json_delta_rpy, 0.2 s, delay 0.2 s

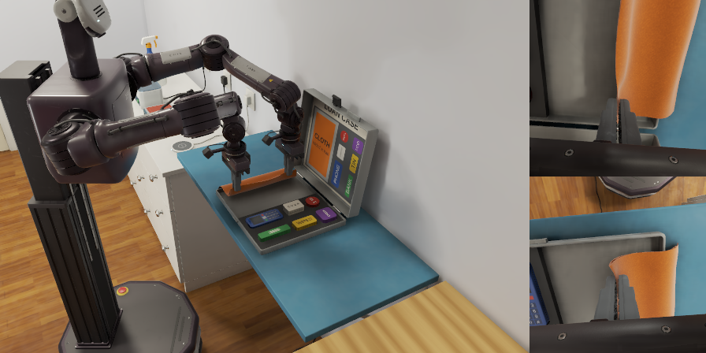R 428 69 877, 0 0 -100, -46 89 0, 2. L 600 158 878, 0 0 -100, -46 89 0, 2. Base. Camera 518 -1114 1700, 0 83 -55, 100 0 0

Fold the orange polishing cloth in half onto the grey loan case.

{"right": {"position": {"x": 10.7, "y": -21.5, "z": -8.4}, "grip": 0.04}, "left": {"position": {"x": 10.9, "y": -21.5, "z": -8.4}, "grip": 0.05}}
